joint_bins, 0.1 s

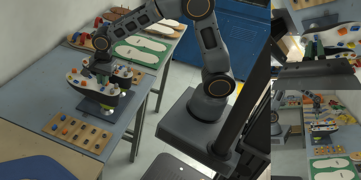R joints -27 22 106 0 52 106, 448 197 198, -1 0 -100, 98 20 -1, 11. Torso joints 546. Base. Camera -41 811 830, 36 -67 -65, -83 -55 10

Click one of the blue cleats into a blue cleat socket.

128 130 129 128 125 130 0 128 128 128 128
